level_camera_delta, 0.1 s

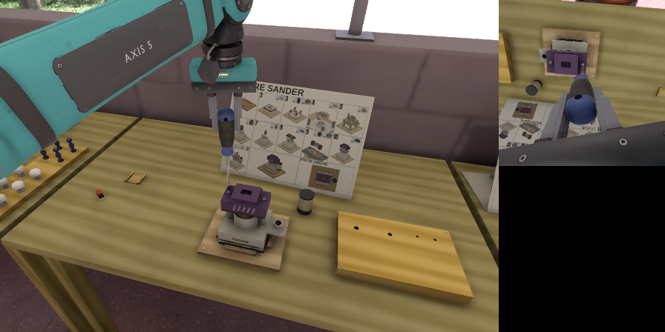R -42 274 499, 0 100 1, -100 0 -5, 31. Camera 1434, 1 60 80, 100 -1 0

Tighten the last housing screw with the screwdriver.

R499499500500425500491
